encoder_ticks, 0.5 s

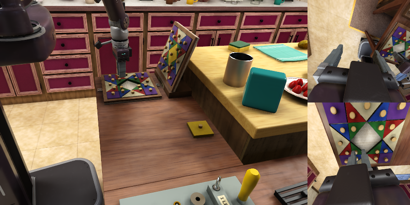R joints -34 36 59 59 -1 25 38, 391 33 62, 1 -1 -100, -5 -100 1, 18. L joints 14 39 7 106 1 27 -14, 449 284 196, 1 0 -100, 0 -100 0, 94. Torso joints 794. Base. Camera 132 -820 502, 37 74 -55, 91 -42 5
1661,2461,2722,2720,2033,2336,2480,18,2204,2497,2129,3251,2055,2356,1885,94,794,0,0,2048

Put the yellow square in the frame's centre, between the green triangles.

1841,2441,2727,2749,2035,2319,2292,26,2204,2497,2129,3251,2055,2355,1885,94,794,0,0,2048
